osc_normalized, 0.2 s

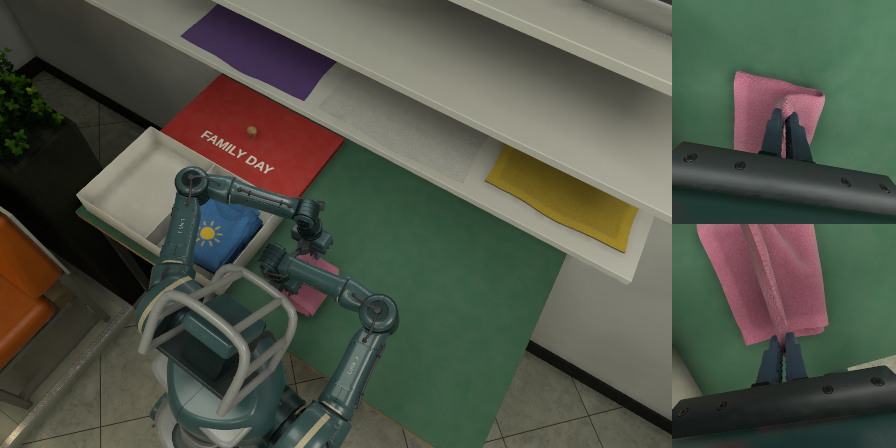R 322 112 89, 13 -12 -98, 18 -97 15, 6. L 452 138 85, 3 -15 -99, 18 -97 15, 7. Base. Camera -34 -293 1420, 39 30 -87, 67 -74 5

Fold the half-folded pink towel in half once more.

[-0.020, 0.110, -0.110, -0.077, -0.014, -0.002, 0.91, -0.021, 0.104, -0.107, -0.074, -0.015, 0.010, 0.93, 0.000, 0.000, 0.000]
